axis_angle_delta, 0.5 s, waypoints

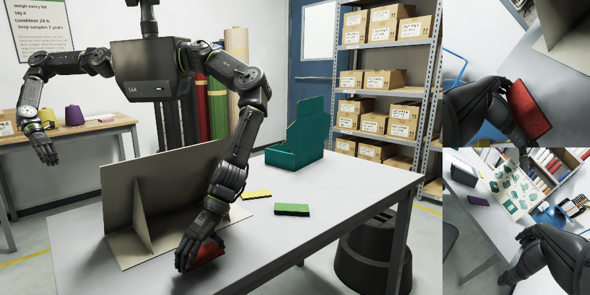R 323 -321 962, 6 12 -99, 42 90 14, 73, tips 13 -3 105, 17 82 106, 3 82 105, -10 82 102, -23 82 89. L 568 351 838, 9 10 -99, -76 64 0, 81, tips 13 20 98, 18 -99 98, 4 -99 100, -11 -98 98, -23 -91 84. Base. Camera 1096 575 1281, -92 -28 -29, -28 96 -5

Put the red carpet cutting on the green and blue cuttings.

right position: 0.1 0.0 0.0; rotation: 0.34 -0.31 -0.89 0.4; thumb: 0.0 0.0 0.0; middle: 0.0 0.1 0.0; ring: 0.0 0.0 0.0; little: 0.0 0.0 0.0
left position: -3.9 2.3 0.2; rotation: -0.48 0.88 -0.07 0.5; thumb: -0.2 -0.6 0.2; index: -0.1 1.1 0.4; middle: -0.1 0.4 0.2; ring: 0.1 0.6 0.2; little: 0.0 0.0 0.0
base: 0.0 0.0 -0.1
